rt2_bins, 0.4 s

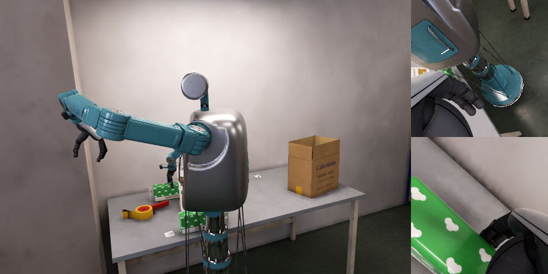R 396 -586 852, -15 30 -94, 41 -85 -34, 62, tips 15 7 125, 22 84 126, 4 84 126. L 445 289 1332, 29 18 -94, 80 48 34, 68, tips 15 -6 124, 21 -88 126, 4 -89 126. Base. Camera -184 1237 1607, 16 -96 -21, -99 -16 -5

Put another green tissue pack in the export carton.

0 128 128 128 128 128 128 143 129 145 126 127 120 127 128 126 127 128 128 128 128 128 128 74 128 128 128 128 128 128 128 128 128 128 128 128
